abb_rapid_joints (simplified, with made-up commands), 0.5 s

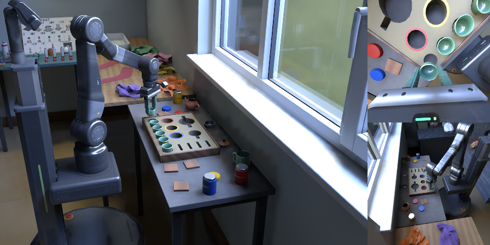R joints -38 13 104 0 63 84, 373 162 830, 0 0 -100, -72 -69 0, 45. Torso joints 253. Base. Camera 4 -1598 1584, 26 87 -42, 96 -29 0
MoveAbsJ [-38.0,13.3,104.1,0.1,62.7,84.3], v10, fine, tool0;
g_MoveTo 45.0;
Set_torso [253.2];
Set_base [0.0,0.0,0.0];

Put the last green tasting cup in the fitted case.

MoveAbsJ [-36.6,13.8,105.6,-0.3,60.9,83.0], v40, fine, tool0;
g_MoveTo 35.3;
